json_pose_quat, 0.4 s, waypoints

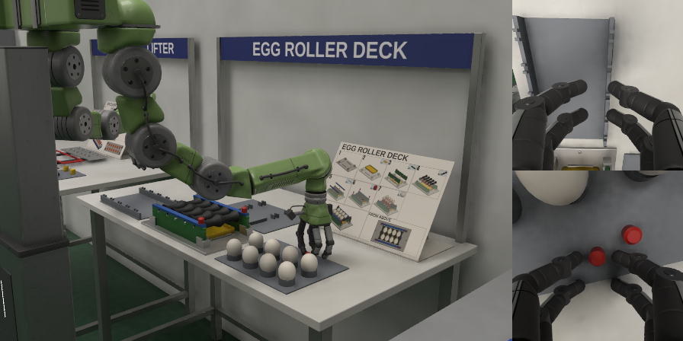R 547 -346 869, 1 0 -100, 29 96 0, 30, tips 18 -23 146, 18 23 146, -18 23 147, -18 -23 146. L 517 473 989, 0 0 -100, 100 -5 0, 22, tips 18 18 147, 18 -19 147, -18 -19 147, -18 19 146. Base. Camera -535 -1260 1434, 67 71 -23, 73 -68 0
{"right": {"position": [0.547, -0.346, 0.869], "rotation": [0.003, 0.147, 0.989, 0.001], "gripper": 0.030, "thumb": [0.018, -0.023, 0.146], "index": [0.018, 0.023, 0.146], "middle": [-0.018, 0.023, 0.147], "ring": [-0.018, -0.023, 0.146]}, "left": {"position": [0.517, 0.473, 0.989], "rotation": [0.002, -0.724, -0.690, 0.001], "gripper": 0.022, "thumb": [0.018, 0.018, 0.147], "index": [0.018, -0.019, 0.147], "middle": [-0.018, -0.019, 0.147], "ring": [-0.018, 0.019, 0.146]}, "base": [0.000, 0.000, 0.000]}

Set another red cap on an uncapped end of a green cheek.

{"right": {"position": [0.547, -0.347, 0.869], "rotation": [0.004, 0.147, 0.989, 0.001], "gripper": 0.017, "thumb": [0.018, -0.020, 0.145], "index": [0.018, 0.019, 0.145], "middle": [-0.018, 0.018, 0.146], "ring": [-0.018, -0.019, 0.145]}, "left": {"rotation": [0.002, -0.724, -0.690, 0.000], "thumb": [0.018, 0.019, 0.147], "middle": [-0.018, -0.018, 0.147], "ring": [-0.018, 0.018, 0.146]}}
